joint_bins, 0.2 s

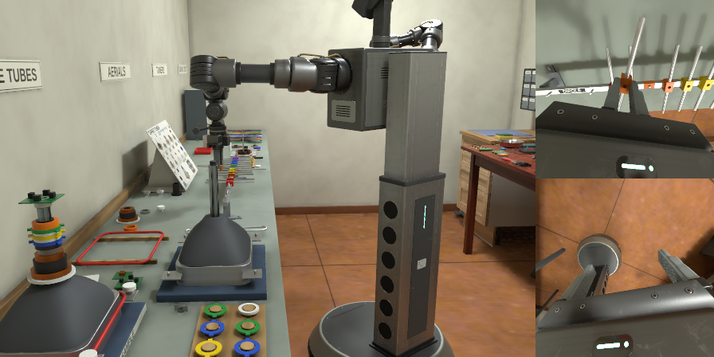R joints 135 53 -128 132 -73 19 156, 398 -358 313, 0 -1 -100, 11 -99 1, 110. L joints 97 61 -113 106 -74 -1 -7, 456 444 146, 0 1 -100, 63 -78 -1, 17. Torso joints 758. Base. Camera -1158 1314 516, 80 -55 -23, -57 -82 -2

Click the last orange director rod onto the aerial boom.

128 128 128 128 128 128 128 255 121 110 135 128 127 125 176 0 128 128 128 128
